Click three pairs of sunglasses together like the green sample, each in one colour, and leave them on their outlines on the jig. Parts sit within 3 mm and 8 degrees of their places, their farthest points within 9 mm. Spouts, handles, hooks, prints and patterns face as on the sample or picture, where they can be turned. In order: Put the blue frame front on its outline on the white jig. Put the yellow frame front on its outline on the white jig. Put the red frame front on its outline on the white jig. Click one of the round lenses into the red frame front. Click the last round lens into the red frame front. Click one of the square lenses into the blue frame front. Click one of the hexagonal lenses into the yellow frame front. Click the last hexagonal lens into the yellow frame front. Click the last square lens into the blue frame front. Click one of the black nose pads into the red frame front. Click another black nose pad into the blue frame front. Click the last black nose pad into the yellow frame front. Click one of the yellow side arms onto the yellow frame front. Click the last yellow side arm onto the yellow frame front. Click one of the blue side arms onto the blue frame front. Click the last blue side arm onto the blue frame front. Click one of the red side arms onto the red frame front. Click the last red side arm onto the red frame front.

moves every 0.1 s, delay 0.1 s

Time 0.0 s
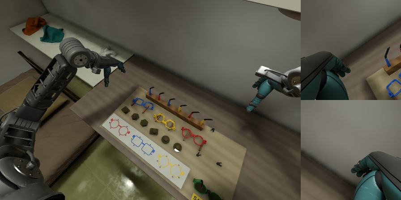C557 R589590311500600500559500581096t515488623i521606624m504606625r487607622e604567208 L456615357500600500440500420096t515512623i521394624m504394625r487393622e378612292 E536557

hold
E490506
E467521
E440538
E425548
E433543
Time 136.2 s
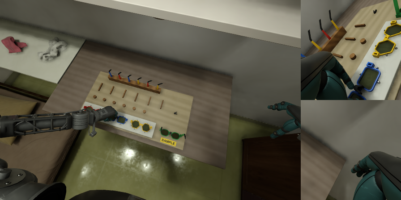C569 R618619277500600500530499596096t515488623i521606624m504606625r487607622e626563163 L441690296500600500424500435010t515471624i516435626m506456574r490459566e357583258 E517569

L502501501500514500500
L503500502500518500500
L504500502500518500500
L504500501500518500500
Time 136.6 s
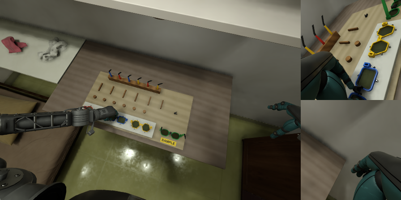C569 R618619277500600500530499596096t515488623i521606624m504606625r487607622e626563163 L442690297500600500415500447010t515471624i516435626m506456574r490459566e358583259 E517569

L503500501500518500500
L503499502500518500500
L503500502500518500500e506498513
L503500501500518500500
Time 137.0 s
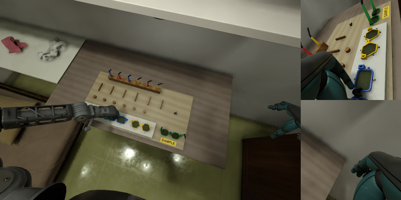C569 R618619277500600500530499596096t515488623i521606624m504606625r487607622e626563163 L443690297500600500405500469010t515471624i516435626m506456574r490459566e359582263 E517569

L504500502500521500500
L504501501499526500500
L506501502500528499500
L504502501500526499500
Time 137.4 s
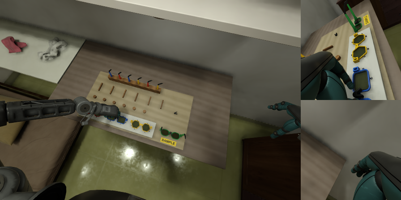C569 R618619277500600500530500596096t515488623i521606624m504606625r487607622e626563163 L445690298500600500400500503010t515471624i516435626m506456574r490459566e363584268 E517569

L502505500500519500500
L500510500500511500500
L500511500t500496500i500505500
L500508500500501500500
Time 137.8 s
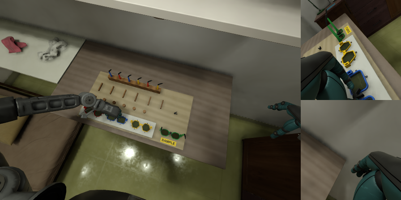C569 R618619277500600500530499596096t515488623i521606624m504606625r487607622e626563163 L445692298501600500403501525010t515471624i516435626m506456574r490459566e365587271 E517569

Lt500496500i500506500
Lt500497500i501506500
Lt500497500i501506500
Lt499497500
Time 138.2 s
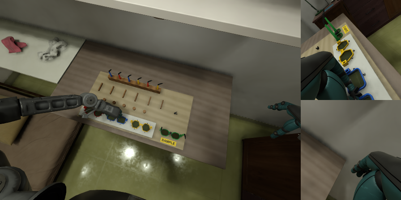C569 R618619277500600500530499596096t515488623i521606624m504606625r487607622e626563163 L445694298501600500404501526002t515467624i516442626m506456574r490459566e366588271 E517569

Lt500498499i500504498r500500499
Lt501495498i501507497m500500497r500500497
hold
Lt501494499m500500497r500500497
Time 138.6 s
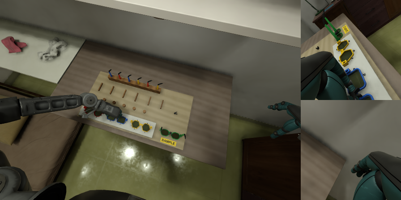C569 R618619277500600500530499596096t515488623i521606624m504606625r487607622e626563163 L445694298501600500403501526001t515466624i516444625m506456573r490459564e366588271 E517569

Lm500500497r500500497
Lm500500497r500500497
Lm500500497
Lm500500497r500499498
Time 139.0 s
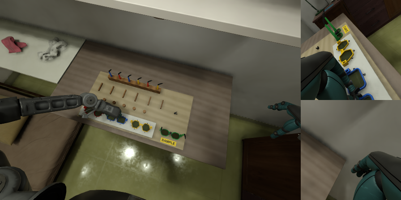C569 R618619277500600500530499596096t515488623i521606624m504606625r487607622e626563163 L445694298501600500403501526001t515466624i516444625m506456569r490459561e366588271 E517569

hold
hold
Lt500497499i500503499
Lt500499500i500501500m500500501r500500501
Lt500502500i500498500
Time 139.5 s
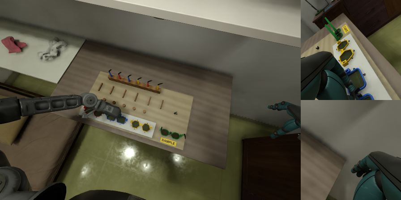C569 R618619277500600500530499596096t515488623i521606624m504606625r487607622e626563163 L445694298501600500403501526001t515466624i516444626m506456567r490458559e366588271 E517569

Lt500504500i500496500
Lt500506500i499492500m500500501r500501501
Lt500504500i499493500m500500502r500501503
Lt500501500m500500502r500501504
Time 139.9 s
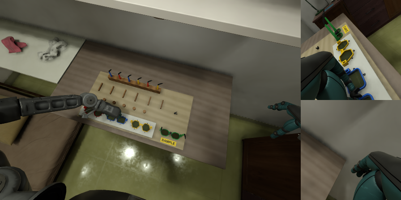C569 R618619277500600500530499596096t515488623i521606624m504606625r487607622e626563163 L445694298501600500403501526009t515471624i516438626m506456568r490459561e366588271 E517569

Lm500500502r500500504
L500497500500499500500m500500502r500500503
L500492500500497500500m500500502
L499489500500492500500m500500502
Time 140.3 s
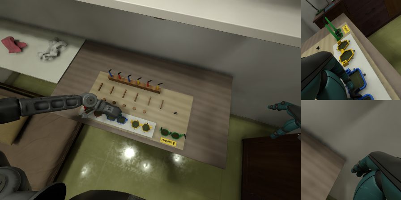C569 R618619277500600500530499596096t515488623i521606624m504606625r487607622e626563163 L445693298501600500403501525011t515471624i515435626m506456571r490460566e365587271 E517569

L499491499500485500500m500500502
L498495498500479500500m500500502
L496497498500475500500
L495498498500473500500
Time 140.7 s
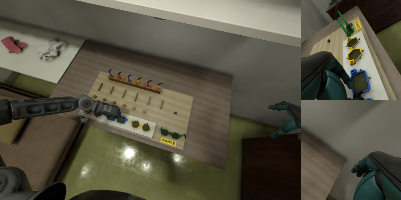C569 R618619277500600500530499596096t515488623i521606624m504606625r487607622e626563163 L444690298500600500400500499011t515471624i515435626m506456574r490460566e362583267 E517569

L496499498500476500500
L497499497499479500500
L497499498499481500500
L497499498500481500500
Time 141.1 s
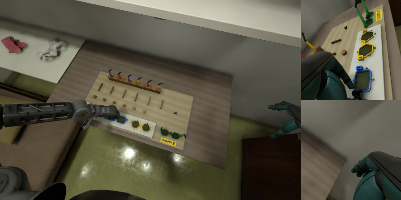C569 R618619277500600501530499596096t515488623i521606624m504606625r487607622e626563163 L443690297500600499405500469011t515471624i515435626m506456574r490460566e359581263 E517569

L497500498500481500500
L496501499500481500500e496505488
L496501500500481500500e495505487
L496501499500481500500
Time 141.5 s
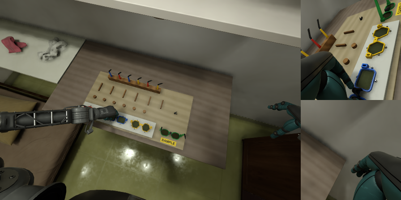C569 R618619277500600501530499596096t515488623i521606624m504606625r487607622e626563163 L442690296500600499414500448011t515471624i515435626m506456574r490460566e358582260 E517569

L498500499501485500500
hold
hold
hold
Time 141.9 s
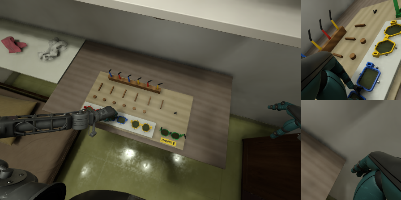C569 R618619277500600500530499596096t515488623i521606624m504606625r487607622e626563163 L441690296500600500424500435011t515471624i515435626m506456574r490460566e357583257 E517569

hold
L501502498
L502503497
L501504498499500500500
L500504499
L500505500
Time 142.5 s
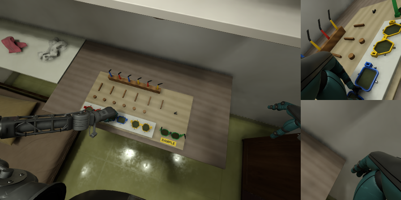C569 R618619277500600500530500596096t515488623i521606624m504606625r487607622e626563163 L441691295500600500424500435011t515471624i515435626m506456574r490460566e357584257 E517569

L501506498
L500507498
L499508497500500500500
L499508496
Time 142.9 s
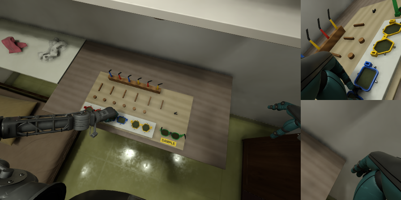C569 R618619277500600501530499596096t515488623i521606624m504606625r487607622e626563163 L442692296501600500424501435010t515471624i515437625m506456574r490460566e358585257 E517569

Li499497501
hold
Li499496501
hold
L498505496i499495502
L498501498
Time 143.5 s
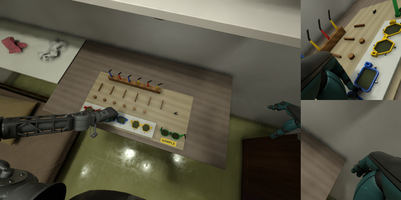C569 R618620277500600501530499596096t515488623i521606624m504606625r487607622e626563163 L442692296501600501424502435009t515471624i515437624m507456574r490460566e358586257 E517569

L501494499499499501500i499494502
L507485500499498501500i499495501
L522480502499494500500i500499500
L540485504500489500500i500502499
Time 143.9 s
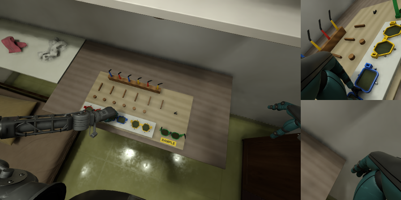C569 R618619277500600500530500596096t515488623i521606624m504606625r487607622e626563163 L443688296500600500425500434012t515471624i514432627m506456574r490460566e357584258 E517569

L556492505500485500500
L564496505500483500500i500502499e532561512
L564499506500482500500e541564512
L563501506500482500500e550564511
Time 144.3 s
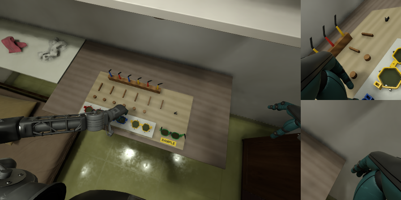C569 R618619277500600500530499596096t515488623i521606624m504606625r487607622e626563164 L465685297501600499440500420011t515471624i515435625m506456574r490460566e369606262 E517569

L563502505500483500500e557561508
L564502505500483500500e564555506
L563503505500483501500e570548503
L563504506501483501500e574540502
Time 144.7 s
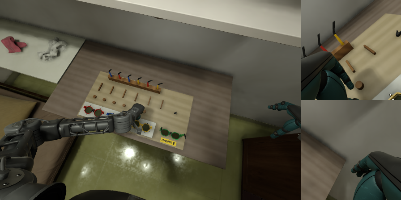C569 R618619277500600500530499596096t515488623i521606624m504606625r487607622e626563163 L490685300501600499461499408010t515471624i515435625m507456574r490460566e393628264 E517569

L563505505501483500500e576532500
L564505505501483500500e577524499
L563505505500483500500e578516497
L562506505500483500500e577508496
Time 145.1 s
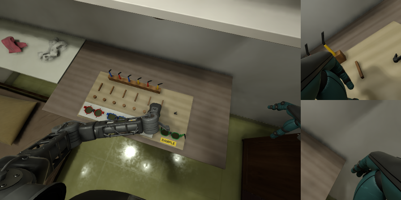C569 R618619277500600500530500596096t515488623i521606624m504606625r487607622e626563163 L515688302500600500484500401010t515471624i515435625m507456574r490460566e424639264 E517569

L555506504500485499500
L545505504501488500500
L529504502500492500500
L514502501
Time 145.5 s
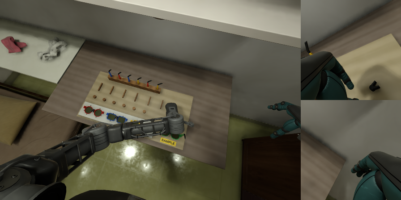C569 R618619277500600500530500596096t515488623i521606624m504606625r487607622e626563163 L535690304500600500504500400010t515471624i515435625m507456574r490460566e447638262 E517569

hold
hold
L500500500
L501501500
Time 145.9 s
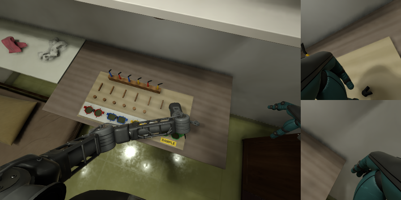C569 R618619277500600500530499596096t515488623i521606624m504606625r487607622e626563163 L537690304500600499505499400010t515471624i515435625m507456574r490460566e448638262 E517569

L504505503501500500500
L507509505
L509514506e510494506
L507517505e509492511
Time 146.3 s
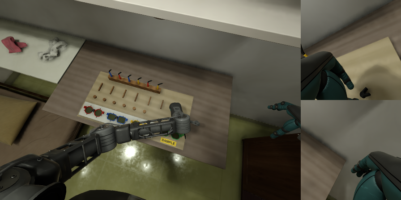C569 R618619277500600500530499596096t515488623i521606624m504606625r487607622e626563163 L539692305500600500505500400010t515471624i515435625m507456574r490460566e450638262 E517569

L504516504e506493511
L501513501e503496506
L500508500e501498503
hold
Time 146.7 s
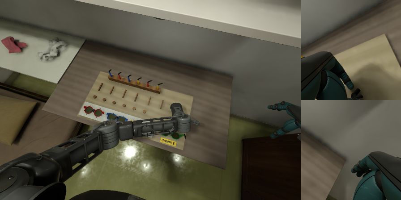C569 R618619277500600500530499596096t515488623i521606624m504606625r487607622e626563163 L541699306500600500505500400010t515471624i515435625m507456574r490460566e453635265 E517569

hold
L500500500
Lt500495500i500504500
hold
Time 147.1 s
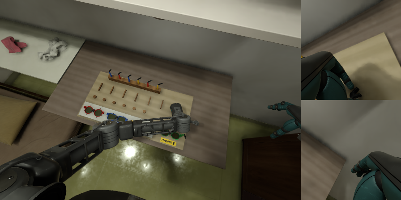C569 R618619277500600500530499596096t515488623i521606624m504606625r487607622e626563163 L541699306500600500505500400010t515471625i515436625m507456574r490460566e453635266 E517569

Lt500495500i500505500
Lt500494500i500505500
Lt500495500i500505500
Lt500494499i500505500
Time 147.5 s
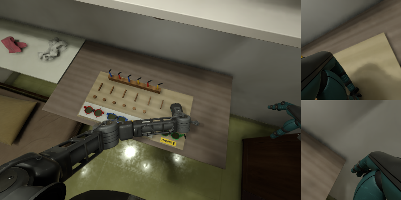C569 R618619277500600500530499596096t515488623i521606624m504606625r487607622e626563163 L541699306500600500505500400002t515466625i516442626m506456574r490460566e453635266 E517569

Lt501495498i501503499
Lt501492497i501507497m500500498r500500498
Lt501492497m500500497r500500497
L500500500t501495498i501505498m500500497r500500497
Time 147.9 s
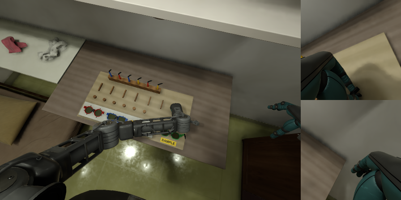C569 R618619277500600500530499596096t515488623i521606624m504606625r487607622e626563163 L541699306500600500505500400000t515465624i516443625m507456572r490460564e453635266 E517569

L500496500t501496499i501504499m500500497r500500497
L500490500m500500497
L500488500r500499498
hold
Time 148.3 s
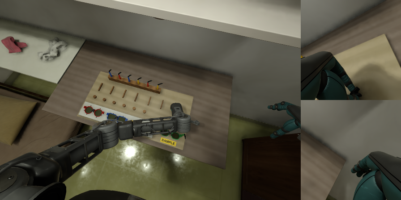C569 R618619277500600500530499596096t515488623i521606624m504606625r487607622e626563163 L541697306500600500505500400001t515465624i516442626m507456569r490459561e452635266 E517569

hold
hold
hold
L494496498500507500500
L486492495501515500500
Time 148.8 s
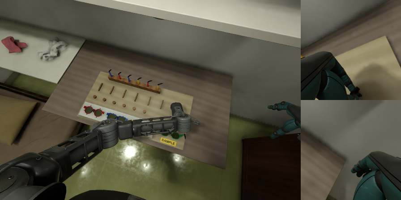C569 R618619277500600500530499596096t515488623i521606624m504606625r487607622e626563163 L541696306500600500505500400001t515465624i516442626m507456568r490459560e451635266 E517569

L475490492501524500500
L469490489500529500500e441497517
L466491488500533500500e436491519
L465492488500534499500e437485518
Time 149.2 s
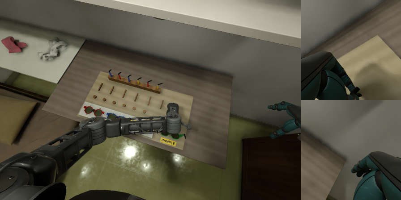C569 R618619277500600500530499596096t515488623i521606624m504606625r487607622e626563163 L533692303500600501477501403001t515465624i516442626m507456568r490459560e435635270 E517569

L465493488500534499500t500495499i500505498e439480516
L465494487500534500500t500494499i500506498m500500499e443474515
L464496488500534500500t501493498i501506498m500500498r500500499e447470514
L464497488500534499500t501492498i501507498m500500498r500499498e452466513
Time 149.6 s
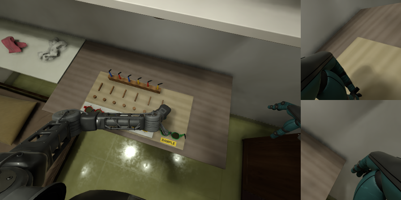C569 R618619277500600501530499596096t515488623i521606624m504606625r487607622e626563163 L519689298501600501435502424001t515465625i516443625m507456568r490459560e411628277 E517569

L464499488500534499500m500500498
L464499488499535500500t501493498m500500498r500499498
L465500488499535500500
L465500489499534500500
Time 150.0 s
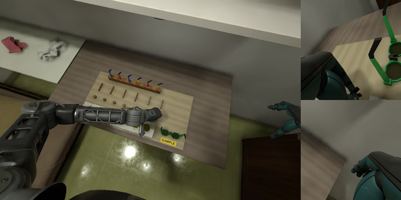C569 R618620277500600501530499596096t515488623i521606624m504606625r487607622e626563163 L504689293502600501407503462000t515465624i516443625m507456566r490457558e394614282 E517569

L466502489499532499500
L468502490499530499500
L473503492499526500500
L478503494500522500500e504471516
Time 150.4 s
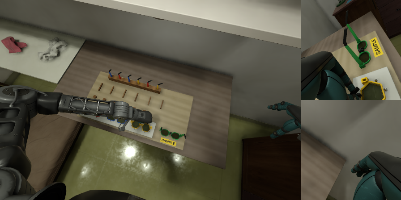C569 R618620277500600501530499596096t515488623i521606624m504606625r487607622e626563163 L491689288504600499400504506000t515465624i516443625m507456565r490457557e387597289 E517569

L486503496500514500500t501494498i501506498
Lt501495498
L499500500499502501500t501496499i501504499m500500501r500501501
Lm500500502r500501502
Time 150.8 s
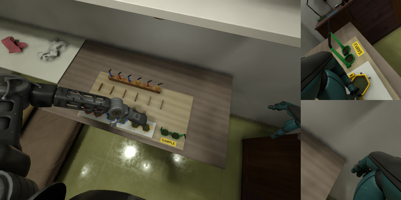C569 R618619277500600500530500596096t515488623i521606624m504606625r487607622e626563163 L484689286504600498404504526001t515465624i516443625m507456565r490457557e387590292 E517569

hold
Lm500500502r500500502
L500501499
L500503499
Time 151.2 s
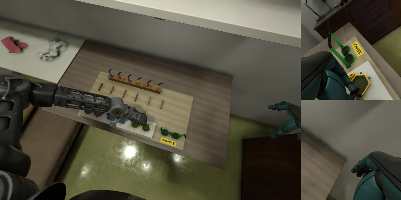C569 R618619277500600500530499596096t515488623i521606624m504606625r487607622e626563163 L484689286503600498404504527001t515465624i516442626m507456567r490458560e388590293 E517569

L499505499
L499506500
L500505500501500500500
L500505500
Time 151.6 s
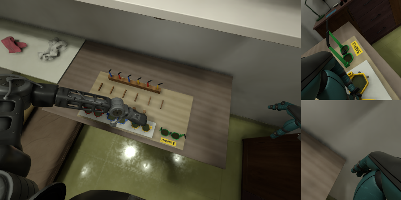C569 R618619277500600500530499596096t515488623i521606624m504606625r487607622e626563163 L484691286503600498404504527001t515465624i516442626m507456568r490458560e388590293 E517569

L500505499
L500505500
L500504500
L500504500
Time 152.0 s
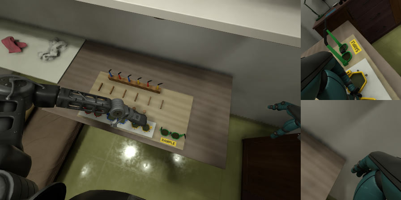C569 R618619277500600500530499596096t515488623i521606624m504606625r487607622e626563163 L484693286503600498404503527001t515465624i516442626m507456568r490458560e389591293 E517569

L500503500
L500502500
L499501500
L499501500
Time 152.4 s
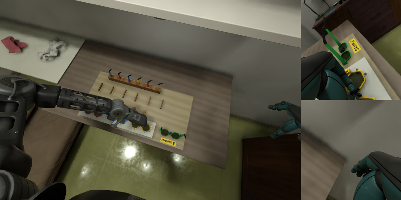C569 R618619277500600500530499596096t515488623i521606624m504606625r487607622e626563163 L484694286503600498404503527001t515465624i516442626m507456568r490458560e389592293 E517569

hold
hold
L500500500
Lt500497499i500504499
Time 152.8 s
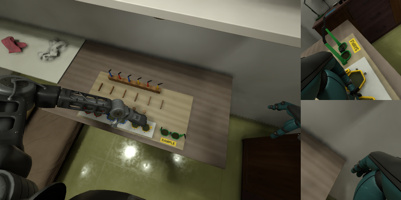C569 R618619277500600500530499596096t515488623i521606624m504606625r487607622e626563163 L484694286503600498404503527001t515465624i516442626m507456568r490458560e389592293 E517569

Lt500499500i500501500
Lt500501500i500499500
Lt500503500i500497500
L500500500t500505500i499495500
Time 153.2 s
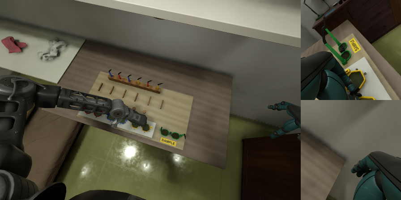C569 R618619277500600500530499596096t515488623i521606624m504606625r487607622e626563163 L484694286503600498404503527003t515466625i516441626m507456568r490458560e389592293 E517569

Lt500506500i499494500m500500502r500501503
Lt500503500m500501504r500501504
Lr500501504
Lm499501503
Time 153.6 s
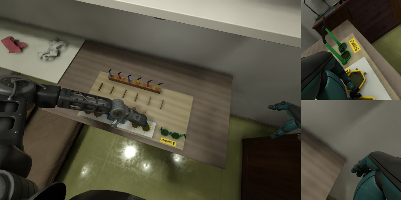C569 R618619277500600500530499596096t515488623i521606624m504606625r487607622e626563163 L484694286503600499404503527010t515471625i515435626m507456571r490459564e389592293 E517569

Lm499500502r500500502
L500498500m500500502r500500501
L499492501
L497487503500500501500
L491489506501500502500
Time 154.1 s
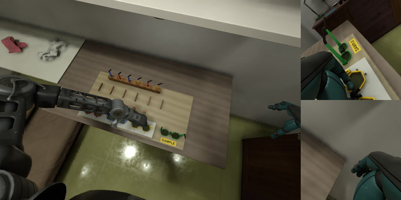C569 R618619277500600500530499596096t515488623i521606624m504606625r487607622e626563163 L484692286503600499404503527010t515471625i515435626m507457574r490459566e388591292 E517569

L488495507501500503500
L490499505
hold
hold
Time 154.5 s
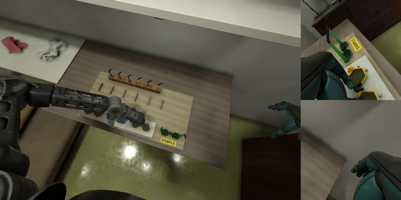C569 R618619277500600500530499596096t515488623i521606624m504606625r487607622e626563163 L480690288500600499404500527010t515471625i515435626m507457574r490459566e386589292 E517569

L500500500
hold
L499501499
L499502497501501501500
L499503497
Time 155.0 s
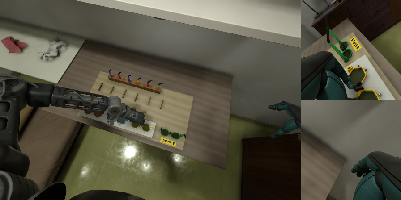C569 R618619277500600500530499596096t515488623i521606624m504606625r487607622e626563163 L480690288500600500404500527010t515471625i515435626m507457574r490459566e386589291 E517569

L500503498
L500504499
L500505499
L499507498
